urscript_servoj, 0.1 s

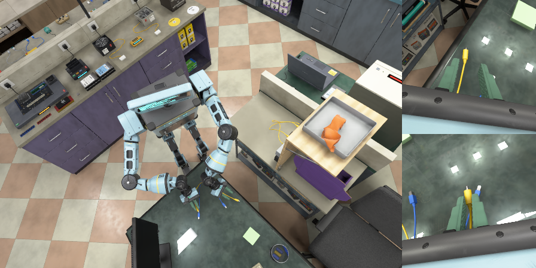R joints 84 36 -82 102 25 -70 74, 600 -157 88, 67 0 -74, 0 -100 -1, 12. L joints 109 0 -120 68 55 -75 118, 636 64 79, 57 37 -74, 55 -83 1, 34. Torso joints 438. Base. Camera 984 -69 1677, -46 10 -88, 47 87 -14
servoj([1.4610, 0.6281, -1.4230, 1.7779, 0.4320, -1.2231, 1.2931]) # right
rq_move(228) # right
servoj([1.9099, -0.0048, -2.0927, 1.1849, 0.9598, -1.3148, 2.0511]) # left
rq_move(176) # left
set_torso([0.438])
set_base([0.000, 0.000, 0.0000])

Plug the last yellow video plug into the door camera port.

rq_move(255) # right
servoj([1.9060, -0.0022, -2.0939, 1.1839, 0.9546, -1.3093, 2.0511]) # left
set_base([0.000, 0.000, 0.0001])
